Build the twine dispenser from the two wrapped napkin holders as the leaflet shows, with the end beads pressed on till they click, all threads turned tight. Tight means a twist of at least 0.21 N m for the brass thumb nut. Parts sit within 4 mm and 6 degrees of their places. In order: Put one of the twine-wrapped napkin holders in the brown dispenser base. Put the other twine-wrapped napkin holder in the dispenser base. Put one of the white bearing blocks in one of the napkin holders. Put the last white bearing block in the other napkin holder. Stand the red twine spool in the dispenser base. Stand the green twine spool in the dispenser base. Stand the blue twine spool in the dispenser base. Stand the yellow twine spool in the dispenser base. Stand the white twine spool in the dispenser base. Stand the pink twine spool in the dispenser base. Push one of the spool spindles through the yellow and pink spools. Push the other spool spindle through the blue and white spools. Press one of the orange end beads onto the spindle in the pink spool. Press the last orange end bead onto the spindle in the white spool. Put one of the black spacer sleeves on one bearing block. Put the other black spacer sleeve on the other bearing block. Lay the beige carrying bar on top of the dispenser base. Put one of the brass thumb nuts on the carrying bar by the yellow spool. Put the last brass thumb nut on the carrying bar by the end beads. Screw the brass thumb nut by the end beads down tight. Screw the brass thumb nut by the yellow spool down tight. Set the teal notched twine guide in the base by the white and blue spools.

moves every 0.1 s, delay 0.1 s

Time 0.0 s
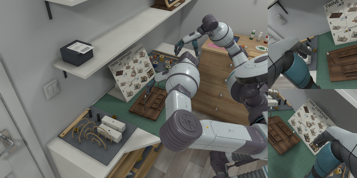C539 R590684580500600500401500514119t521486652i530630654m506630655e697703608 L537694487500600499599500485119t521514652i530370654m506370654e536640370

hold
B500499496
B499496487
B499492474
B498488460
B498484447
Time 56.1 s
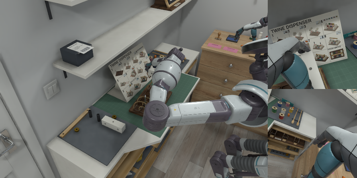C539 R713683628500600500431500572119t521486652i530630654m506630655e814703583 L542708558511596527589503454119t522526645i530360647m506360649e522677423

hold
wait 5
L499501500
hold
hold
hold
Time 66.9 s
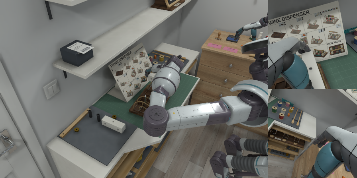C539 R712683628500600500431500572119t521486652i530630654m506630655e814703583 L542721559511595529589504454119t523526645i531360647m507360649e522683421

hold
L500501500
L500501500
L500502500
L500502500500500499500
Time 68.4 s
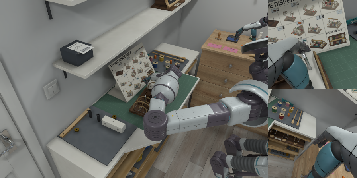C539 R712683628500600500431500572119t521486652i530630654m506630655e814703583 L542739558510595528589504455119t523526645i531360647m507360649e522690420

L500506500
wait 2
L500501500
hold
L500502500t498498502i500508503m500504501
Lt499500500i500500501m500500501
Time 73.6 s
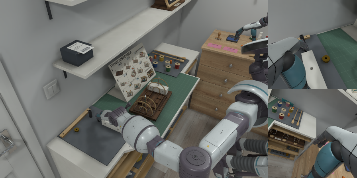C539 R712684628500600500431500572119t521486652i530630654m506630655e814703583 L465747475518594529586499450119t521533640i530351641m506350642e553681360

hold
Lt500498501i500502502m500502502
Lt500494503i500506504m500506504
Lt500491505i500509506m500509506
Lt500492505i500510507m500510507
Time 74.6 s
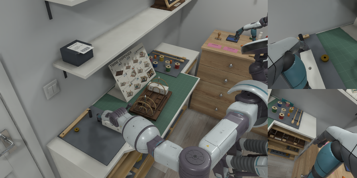C539 R712684628500600500431500572119t521486652i530630654m506630655e814703583 L465748475518594529586499450119t521529643i530358645m506358647e553681360

Lt500487505i499511505m500507503
hold
hold
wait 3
L501491500
L503480502
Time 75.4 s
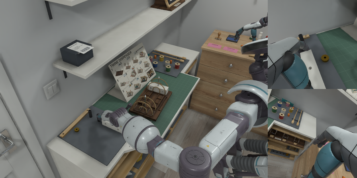C539 R712683628500600500431500572119t521486652i530630654m506630655e814703583 L465747475517594529587500450119t521526645i530358646m506359648e553681360

L510468508
L518463515500499500500
L525460520
L528460522500499500500
L530462522
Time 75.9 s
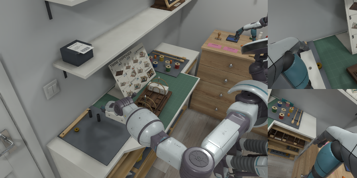C539 R712683628500600500431500572119t521486652i530630654m506630655e814703583 L473731482517594529587500451119t521526645i530358646m506359648e555679359

L531464522500499500500
L534465522
L537466522
L540470522
L542474522
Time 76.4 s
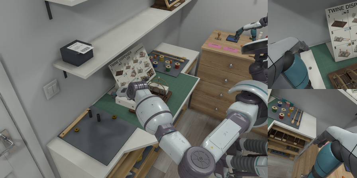C539 R712683628500600500431500572119t521486652i530630654m506630655e814703583 L490713492516594529588500452119t521526645i530358646m506359648e554678359

L543479523
L543484524500500499500
L541492527
L536500527
L523505519
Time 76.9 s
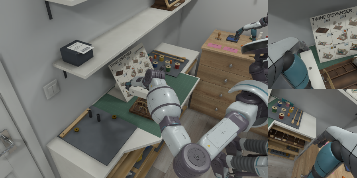C539 R712683628500600500431500572119t521486652i530630654m506630655e814703583 L511705505516594530588500453119t521526645i530358646m506359648e550679363

L510506508500500500500
L502504501
hold
hold
hold
L500500500
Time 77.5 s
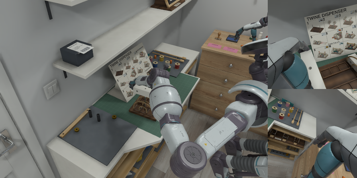C539 R712683628500600500431500572119t521486652i530630654m506630655e814703583 L515707508516594530588500453119t521526645i530358646m506359648e548679366

L500502500
L501503500500499500500
L501505500
L501505500
L500505500
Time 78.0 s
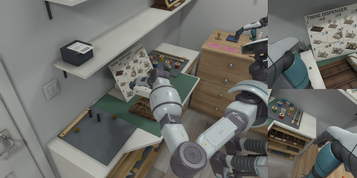C539 R712683628500600500431500572119t521486652i530630654m506630655e814703583 L516709508516594530588500453119t521526645i530358646m506359648e548679366

L500504500
L500504500
L500504500
L500503500
hold
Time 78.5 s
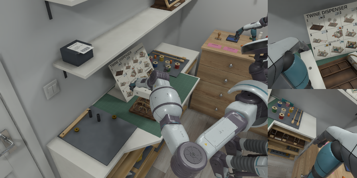C539 R712683628500600500431500572119t521486652i530630654m506630655e814703583 L516711508516594530588500453119t521526645i530358646m506359648e548679366

hold
hold
L500512500t499488504i499512505m501505501
L500524500
L500533499
L500532500501500500500
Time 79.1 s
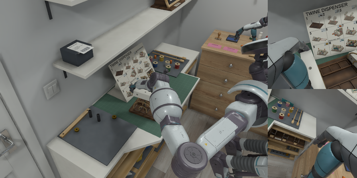C539 R712684628500600500431500572119t521486652i530630654m506630655e814703583 L516716508516594529588499453119t521526645i530358646m506359648e549680365

L500532500
L500531500
L500531499
L500530499
L500525499
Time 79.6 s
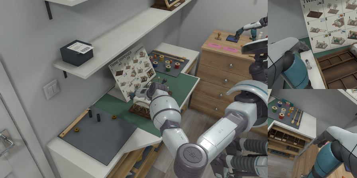C539 R712683628500600500431500572119t521486652i530630654m506630655e814703583 L516732508516594530588500453119t521526645i530358646m506359648e550680364

L500517500
L500513500
L500510500
L500506500
hold
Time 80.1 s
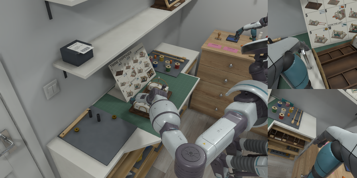C539 R712683628500600500431500572119t521486652i530630654m506630655e814703583 L516742508516594530588500453119t521526645i530358646m506359648e550681364

hold
R488492489 Lt501494502i499506502m500503500
R475483477 L500501500t499500500i500501500m500501500
R467477470 Lt499501500i500499500m500499500
R467478470 Lt498501499m500500499
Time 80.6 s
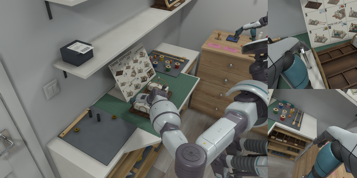C539 R708680624499600500431500572119t521486652i530630654m506630655e812699587 L516742508516594530588500453119t521525645i530356646m506358648e550681364

R468479470 Lt502502499i500501500m500499499
R468479470 Lt503502498i500500499m500499499
R468478470 Lt498505497i500496496m500495496
R471479473 Lt495510494i500491492m500492494
R481487482 Lt497509494i500494494
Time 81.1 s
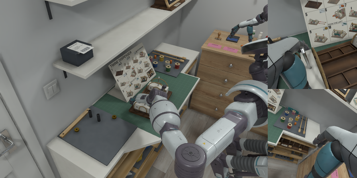C539 R692670609500600500431500573119t521486652i530630654m506630655e804682599 L516742508516594530588500453119t523530642i530354644m506355645e550681364

R493495493 L500497500t500505495i500498498m500497497
L501483501
L501466501t501499499
L500455500t501498503
L500453500t501499503
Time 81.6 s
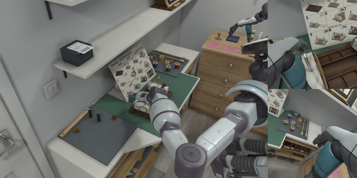C539 R687666604500600500431500572119t521486652i530630654m506630655e800675602 L516736508516594530588500453119t520539635i530349639m506349640e550680364

L500451500
L500448500
L499446500t500499500
R500500500 L500449501t500499501
L500467501
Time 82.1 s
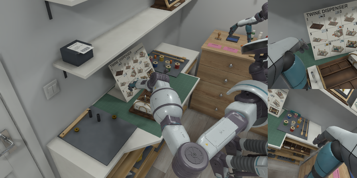C539 R687666604500600500431500572119t521486652i530630654m506630655e800676602 L515711508516594531589500453119t521537638i530349639m506349640e549679365

Lt500499501
hold
hold
L500500500
hold
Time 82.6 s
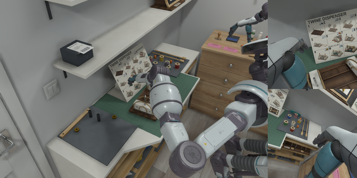C539 R687666604500600500431500572119t521486652i530630654m506630655e800676602 L515702508516594530588500453119t521536639i530349639m506349640e547679367

B500498500
B500495500
B501492500
B501488500
B501484500
B501481500
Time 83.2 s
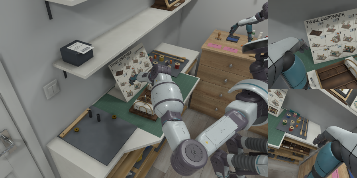C539 R690666606500600500431500572119t521486652i530630654m506630655e802676604 L518702511516594530588500453119t521536639i530349639m506349640e549679369

B502478500
B502475500
B503472500
B503469500
B503467500
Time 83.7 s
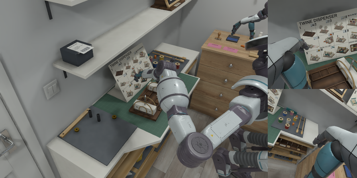C539 R698666615500600500431500572119t521486652i530630654m506630655e810676613 L526702520516594530588500453119t521536639i530349639m506349640e557679377

B502465500
B503463500
B503461500
B503459500
B503458500
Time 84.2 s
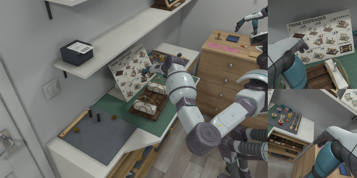C539 R710666629500600500431500572119t521486652i530630654m506630655e822676626 L538702533516594530588500453119t521536639i530349639m506349640e569679391

B504458500
B504458500
B504457500
B503457500
B503458500
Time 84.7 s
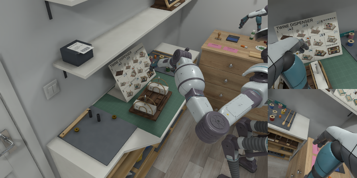C539 R724666645500600500431500572119t521486652i530630654m506630655e836676642 L552703549516594530588500453119t521536639i530349639m506349640e583679407

B503459500
B503460500
B503461500
B503463500
B503465500
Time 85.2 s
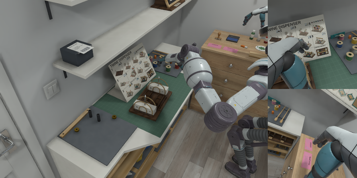C539 R738666660500600500431500572119t521486652i530630654m506630655e850676657 L566702564516594530588500453119t521536639i530349639m506349640e597679422

B503468500
B503470500
B502473500
B502475500
B502478500
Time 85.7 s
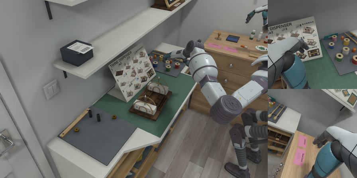C539 R748666672500600500431500572119t521486652i530630654m506630655e860676669 L577702576516594530588500453119t521536639i530349639m506349640e608679434

B502482500
B501485500
B501489500
B500492500
hold
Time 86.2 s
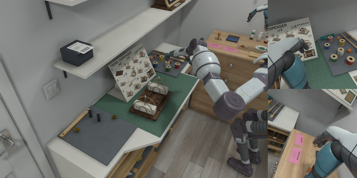C539 R754666678500600500431500572119t521486652i530630654m506630655e866676675 L582702582516594530588500453119t521536639i530349639m506349640e614679440

hold
hold
hold
hold
hold
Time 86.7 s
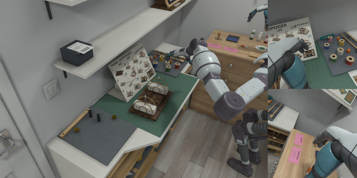C539 R754666678500600500431500572119t521486652i530630654m506630655e867676676 L582702582516594530588500453119t521536639i530349639m506349640e614679441

hold
Lt500497502i498504503m500511503
Lt502491507i495510509m500549502
Lt501485510i493517512m501582478
Lt498482509i494518509m502575455
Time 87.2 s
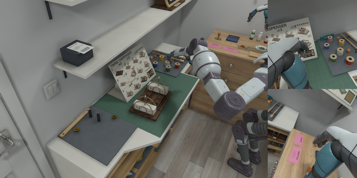C539 R754666678500600500431500572119t521486652i530630654m506630655e867676676 L582702582516594530588500453119t522530644i526355645m506386643e614679441

Lt500487506m502540460
Lt500493503i499506502
Lm501503492
Lm501502493
hold
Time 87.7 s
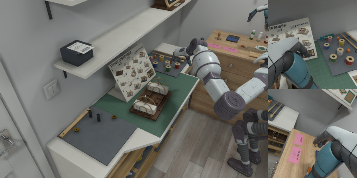C539 R754666678500600500431500572119t521486652i530630654m506630655e867676676 L582702582516594530588500453084t521514652i522374654m508445597e614679441

hold
hold
L502511518502499499500t500495502i500503501
L504523535504499498500t500491502i500507501
L506531547505499497500t500489501i499510500
L505530546506498497500t500490500i499510499
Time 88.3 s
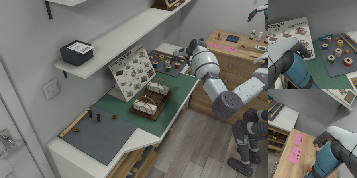C539 R754666678500600500431500572119t521486652i530630654m506630655e867676676 L583706589517593533589500454076t522509653i522379655m509446593e611681445

L506529545506498497500t500490499i500509499
L506529544506498498500t500490500i500509500
L506529545506498498500t500490500i500509500
L506529546506498498500t500489500i500506500e484521533
L506530546506498497500t500490500i500505500e485520535
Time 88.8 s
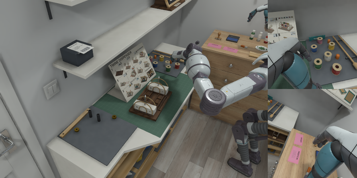C539 R754666678500600500431500572119t521486652i530630654m506630655e867676676 L586721612521589542590500456051t522492653i521395655m509446593e601691462

L506530545506498498500t500497500i500505500
L506530545506498498500t500497500
L505527542506498498500i500504500
L504518527t499500500i500501500
L502507511502499500500t500499500i500499500
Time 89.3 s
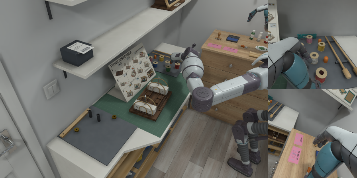C539 R754666678500600500431500572119t521486652i530630654m506630655e867676676 L590735634524583550591499459038t522483653i521402654m509446593e594702480

Li500499500
hold
hold
hold
L499501500
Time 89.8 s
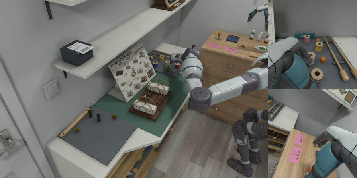C539 R754666678500600500431500572119t521486652i530630654m506630655e867676676 L590737637523582552591500460038t521482653i521402654m509446593e594704482

hold
hold
hold
L502516505
L504530510
L505534511
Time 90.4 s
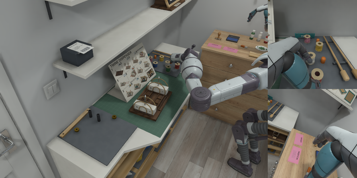C539 R754666678500600500431500572119t521486652i530630654m506630655e867676676 L590738638523582552591500460038t522482653i521402654m509446593e594705483

L503523508e500508507
L502512504
hold
hold
Lt500498500i500502500
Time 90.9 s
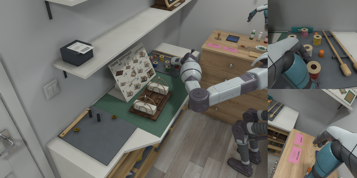C539 R754666678500600500431500572119t521486652i530630654m506630655e867676676 L592749641523582552591500459038t522482653i521402654m509446593e594709486

Lt500495500i500505500
Lt500492500i501508500
Lt500490500i501510500
Lt500490500i501510500
Lt500499500i500502500
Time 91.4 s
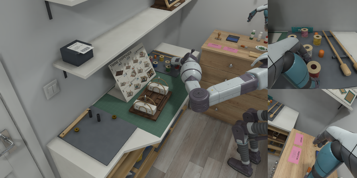C539 R754666678500600500431500572119t521486652i530630654m506630655e867676676 L592749641523582552591500460026t522474653i522410655m509446593e594709486

Lt500496499i500505499m500500497
Lt501493498i501508498m500501496
Lm500500496
Lt500491499i501509499m500500496
Lm500500496
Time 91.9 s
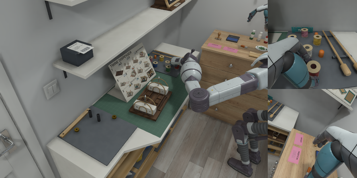C539 R754666678500600500431500572119t521486652i530630654m506630655e867676676 L592749641523582552591500460021t522472653i522414654m509446589e594709486

Lm500500496
Lt501491498m500500496
hold
L500494499i501509498m500500496
L500484498
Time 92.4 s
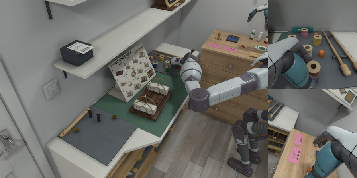C539 R754666678500600500431500572119t521486652i530630654m506630655e867676676 L592749641523582552591500460021t521471653i522414655m509446583e594709486

L498476489497500501500
L496476475490500504500m500498498
L493477462484501508500
L493479455481501509500
L492481452480501509500e501474484
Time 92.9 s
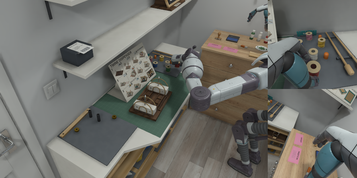C539 R754666678500600500431500572119t521486652i530630654m506630655e867676676 L590739632519589543591500459022t521471653i522414655m509444579e594703482

L492482452480501509500
L490482453480501509500
L490482452480501508500
L488482452480501508500
L487483451481501508500
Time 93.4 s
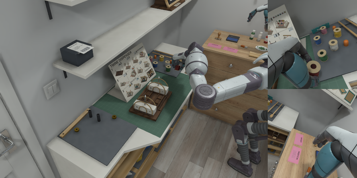C539 R754666678500600500431500572119t521486652i530630654m506630655e867676676 L585730607504599512591502458022t521471653i522414655m509444578e595693474

L485483450483501508500
L483483449484501507500e511484475
L482484449485500506500e512485474
L481485450485500506500
L479489450485501507500
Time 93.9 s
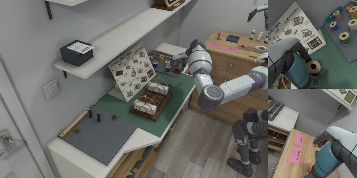C539 R754666678500600500431500572119t521486652i530630654m506630655e867675676 L576722581491598485590502456022t521471653i522414655m509444578e600685462

L476490451485501507500
L475496451485500507500
L474500453485500507500
L472506455485501507500
L470510457484501507500
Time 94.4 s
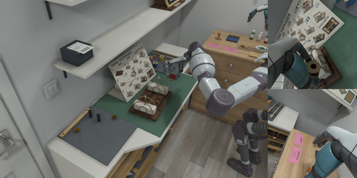C539 R754666678500600500431500572119t521486652i530630654m506630655e867676676 L564718555479590462589501455022t521471653i522414655m509444578e608683450

L468515459484500507500
L466519460485500508500
L465522461485501508500
L465524460484501508500
L466525463485501507500t502492499
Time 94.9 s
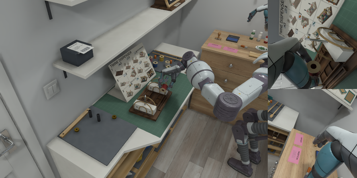C539 R754666678500600500431500572119t521486652i530630654m506630655e867676676 L547725534469574440589500454022t521471653i522414655m509444578e614682442

L468527465486501507500
L476528474490501506500
L487528486
L496522496499501501500
L499512500
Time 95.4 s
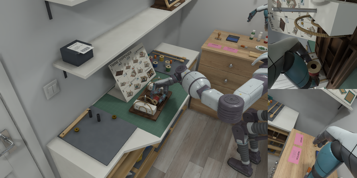C539 R754666678500600500431500572119t521486652i530630654m506630655e867676676 L534737518462557427588499453022t522472653i522414655m509444578e616682439

hold
hold
hold
L500500499501501500500
L500500498501502500500
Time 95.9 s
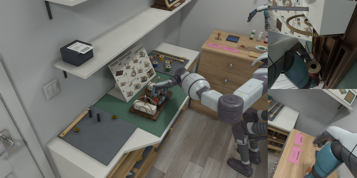C539 R754666678500600500431500572119t521486652i530630654m506630655e867675676 L533741518462557428588499453022t522472653i522414655m509444578e616682439

L500500498501502500500
L500501499
L500503500
L500505500
L500507500
